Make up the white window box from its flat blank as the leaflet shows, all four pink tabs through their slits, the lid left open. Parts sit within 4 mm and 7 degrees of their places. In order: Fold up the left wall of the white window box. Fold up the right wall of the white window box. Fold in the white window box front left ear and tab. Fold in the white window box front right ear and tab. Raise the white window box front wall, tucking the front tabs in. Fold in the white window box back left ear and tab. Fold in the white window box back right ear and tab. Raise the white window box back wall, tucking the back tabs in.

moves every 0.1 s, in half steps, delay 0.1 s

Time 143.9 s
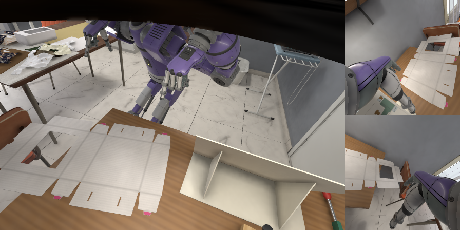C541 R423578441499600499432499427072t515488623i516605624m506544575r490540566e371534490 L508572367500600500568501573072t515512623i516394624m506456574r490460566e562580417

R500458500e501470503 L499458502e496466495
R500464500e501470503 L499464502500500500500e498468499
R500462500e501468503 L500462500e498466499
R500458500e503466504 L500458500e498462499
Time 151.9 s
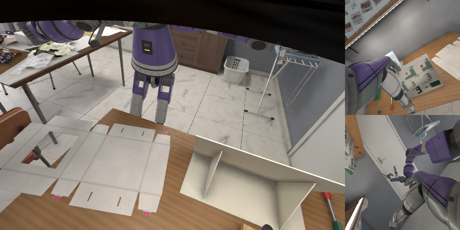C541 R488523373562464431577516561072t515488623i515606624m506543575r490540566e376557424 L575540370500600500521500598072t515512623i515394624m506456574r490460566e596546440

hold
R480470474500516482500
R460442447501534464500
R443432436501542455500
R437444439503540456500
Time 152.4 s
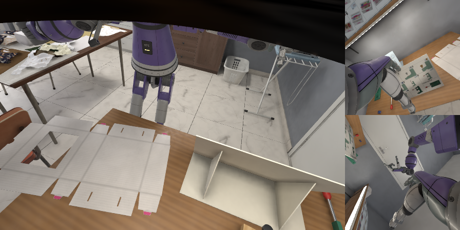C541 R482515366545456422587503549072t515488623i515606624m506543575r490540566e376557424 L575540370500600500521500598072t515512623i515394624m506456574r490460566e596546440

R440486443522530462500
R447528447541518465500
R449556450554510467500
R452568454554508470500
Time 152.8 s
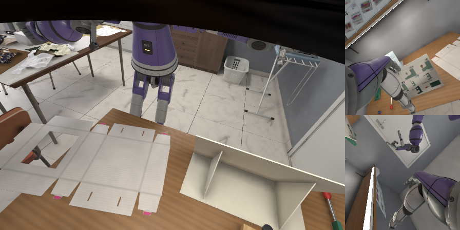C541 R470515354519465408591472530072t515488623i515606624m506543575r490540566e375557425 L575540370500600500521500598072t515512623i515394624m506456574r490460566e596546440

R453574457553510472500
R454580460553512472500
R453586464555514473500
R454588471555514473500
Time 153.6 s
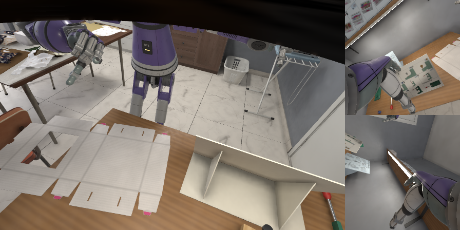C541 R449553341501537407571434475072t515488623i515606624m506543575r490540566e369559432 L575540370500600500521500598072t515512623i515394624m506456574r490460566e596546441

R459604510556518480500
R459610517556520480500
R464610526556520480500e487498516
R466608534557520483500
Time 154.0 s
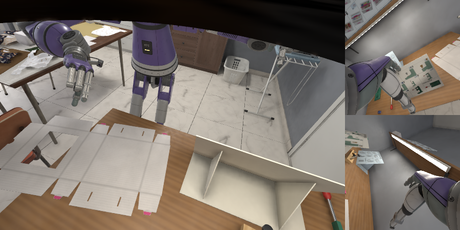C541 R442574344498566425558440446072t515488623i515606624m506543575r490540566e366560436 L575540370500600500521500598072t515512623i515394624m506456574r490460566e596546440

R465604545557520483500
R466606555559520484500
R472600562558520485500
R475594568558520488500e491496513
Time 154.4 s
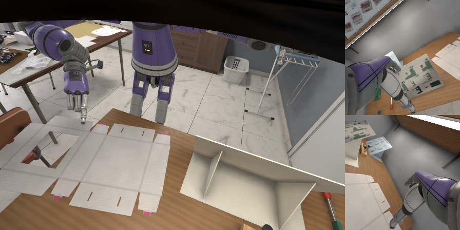C541 R434599356501592461540464415072t515488623i515606624m506543575r490540566e364560440 L575540370500600500521500598072t515512623i515394624m506456574r490460566e596546440

R478588576558520488500e491494513
R479576577553518490500
R487552554538512493500
hold
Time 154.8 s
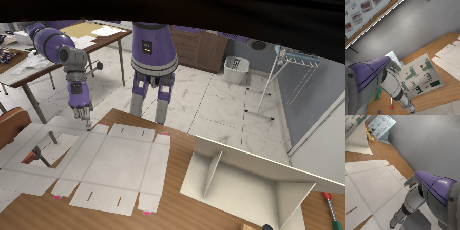C541 R430615370505600495527494404072t515488623i515606624m506543575r490540566e362560443 L575540370500600500521500598072t515512623i515394624m506456574r490460566e596546441

R500500500
hold
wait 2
R500500500 L500502500
L500506496501500503500
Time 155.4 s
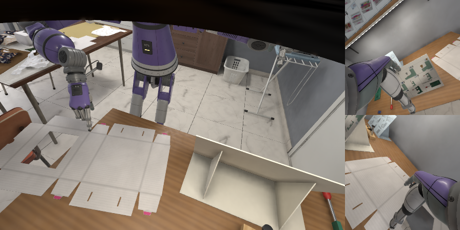C541 R430618373507600502525500403072t515488623i515606624m506543575r490540566e362560444 L575540370500600500521500598072t515512623i515394624m506456574r490460566e596546441

L500518491502498508500
L499530486504496514500e493526492
L496544478506496519500e488540484
L489554469507496524500e485544481
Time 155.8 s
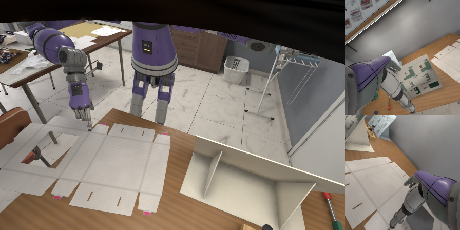C541 R430618373507600502525500403072t515488623i515606624m506543575r490540566e362560444 L575543369495600502520500598072t515512623i515394624m506456574r490460566e596548440

L479566462510498528500e482546479
L465574454512500529500e476552469
L447576447511502531500e467554460
L430576440514504530500e461554450
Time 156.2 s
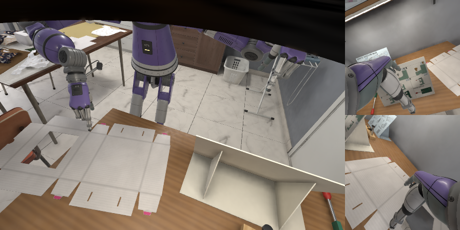C541 R430617373506600501525500403072t515488623i515606624m506543575r490540566e362560444 L570555362476597508519496598072t515512623i515394624m506456574r490460566e592558435

L413566438512506529500e455546444
L398564437512510524500e449542439
L387548440509512521500
L378542444511514517500
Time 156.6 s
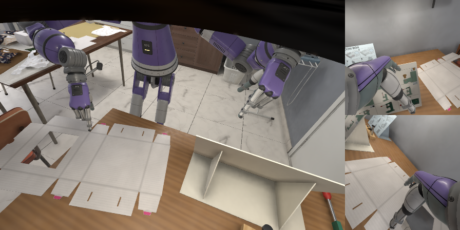C541 R430617373506600502525500403072t515488623i515606624m506543575r490540566e362560444 L553569350459589519525491596072t515512623i515394624m506456574r490460566e583567424

L380530452509514514500
L387520461506514510500e450506444
L401512468503512506500e459498453
L419508477504510502500e466494462
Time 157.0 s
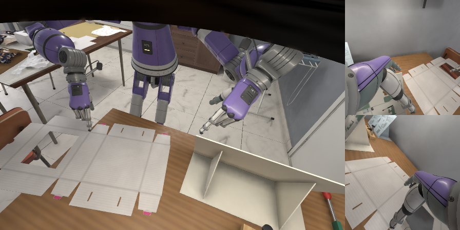C541 R430618373506600502525500403072t515488623i515606624m506543575r490540566e362560444 L528576340453583530536487592072t515512623i515394624m506456574r490460566e571570411

L439504483502508501500e472496472
L460502490e483496484
L482500495
hold
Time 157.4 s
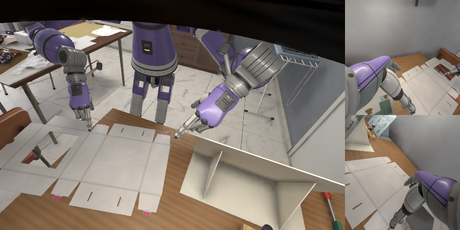C541 R430618373507600502525500403072t515488623i515606624m506543575r490540566e362560444 L515577336454582534541486590072t515512623i515394624m506456574r490460566e566569405

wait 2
L500500500
L497500501500502500500
L488500498
L467500494500506500500
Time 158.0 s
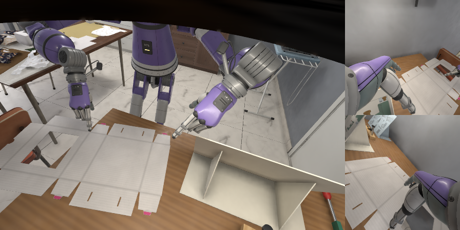C541 R430618373507600502525500403072t515488623i515606624m506543575r490540566e362560444 L514577336454582534542486590072t515512623i515394624m506456574r490460566e565569404

R500500500 L445500489501508498500e475490475
L423498487501510498500e467482464
L408496485500512496500e458476460
L389494487499516493500e446470453
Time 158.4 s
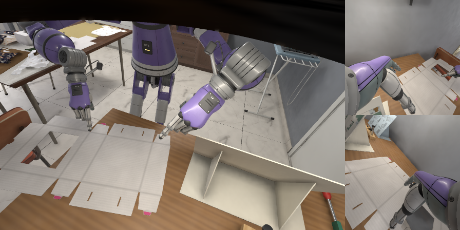C541 R430618373507600502525500403072t515488623i515606624m506543575r490540566e362560444 L506577335456582536545485588072t515512623i515394624m506456574r490460566e560567400

L382488487497516489500e439460449
L375486492495518484500e432450448
L376480495491516479500e429438451
L382478496486516475500e426428456
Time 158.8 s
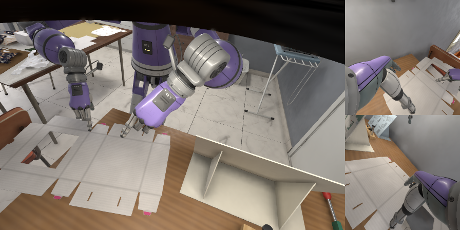C541 R430618373506600502525500403072t515488623i515606624m506543575r490540566e362560443 L484576332465585540554483583072t515512623i515394624m506456574r490460566e548560390

L395476494482512475500e428424464
L409476492479510471500e430422474
L424474489475508471500e435418481
L443472488475504471500e444422491
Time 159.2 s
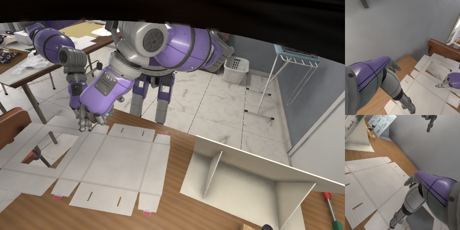C541 R430618373506600502525500403072t515488623i515606624m506543575r490540566e362560443 L460571331489594533559480578072t515512623i515394624m506456574r490460566e532544382

L457470484474502473500e450428496
L471470482476500476500e457436500
L480472483479500480500e466446505
L487476486482500486500e475460505
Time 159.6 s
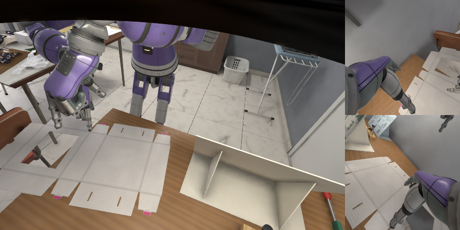C541 R430618373507600502525500403072t515488623i515606624m506543575r490540566e362561443 L451566327508598516557482580072t515512623i515394624m506456574r490460566e521529380

L492482489487500491500e485474503
Le495488502
hold
hold
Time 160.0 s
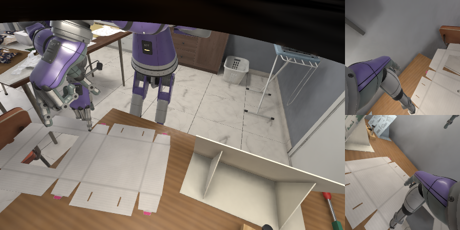C541 R430618373507600502525500403072t515488623i515606624m506543575r490540566e362561443 L449562325515599508556485582072t515512623i515394624m506456574r490460566e518523381

hold
hold
R496522482 L501532498t500495501i500505501
R492546464 L499568497t500489501i500510501
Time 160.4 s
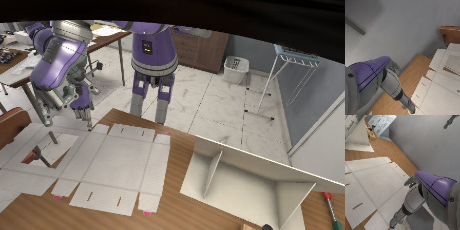C541 R430618373507600502525500403072t515488623i515606624m506543575r490540566e362560444 L450562325515599507556485582072t515512623i515394624m506456574r490460566e518523381

R488566450 L498598495t500488501i500511501
R486568445 L498600495498500499500t500487500i500513500
R487570448 L500604496t500488500i500513500
R488566450 L499604497t500487500i500513500e498546499
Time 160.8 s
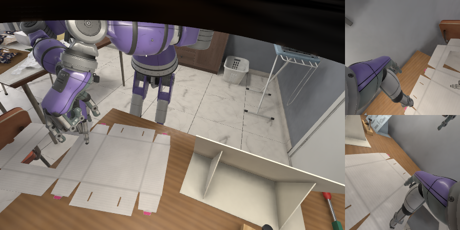C541 R428629364507600502525500403072t515488623i515606624m506543575r490540566e366565440 L449579324516599507556485582052t515499624i516408625m506456574r490460566e519532380

R489560453 L499608497t500486500i500513500
R491548461e527512476 L498606495t500488500i500513500
R495528479 L498604495500498500500t500490500i500512500
R498510492 L498606495t500492500i500504500
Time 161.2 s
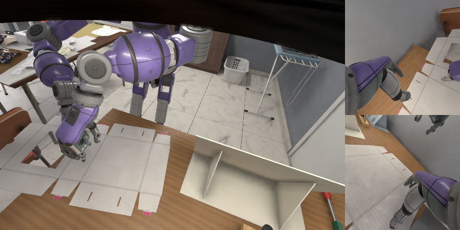C541 R426641355507600502525500403072t515488623i515606624m506543575r490540566e373569434 L449600323516599507555485582028t515483624i516425625m506456574r490460566e518542381

L497602496t500497500i500504500
L499604497t500497500i499503500
L499602497i500502500
L500598496t501488497i501511497m500500498r500500498
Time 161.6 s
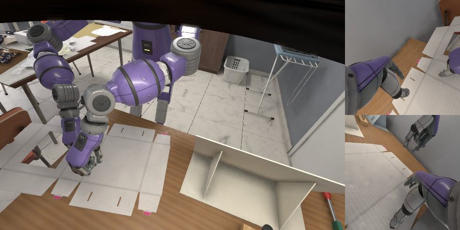C541 R425642354507600502525500403072t515488623i515606624m506543575r490540566e373569434 L449622322516598508555485582018t515476624i516431625m506456574r490460566e512554383

L500586496t500498500i500502500m500500501r500500499
L499572497t501491498i501509498m500500499r500500498
L498546499t499504501i499495501m500500501r500500501
L498516499i499496501
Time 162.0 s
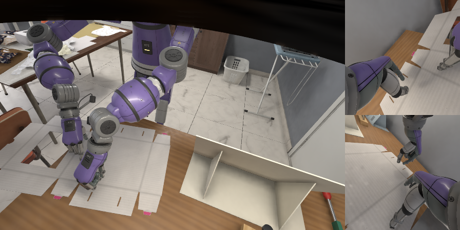C541 R425642354507600502525500403072t515488623i515606624m506543575r490540566e373569434 L449640321516598508555485582008t516470624i516437624m506457574r490460565e504564388

hold
hold
R500504500
R500522500
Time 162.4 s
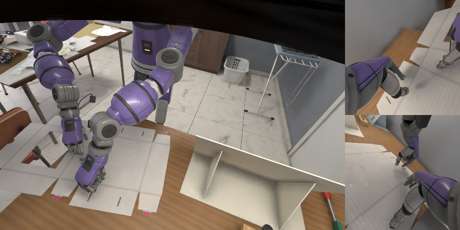C541 R425642354507600502525500403072t515488623i515606624m506543575r490540566e373569434 L449642321516598507555485582013t515473624i515433625m506456574r490460566e502565389

R502542501
R502546501
R502534505
R504530527502506501500
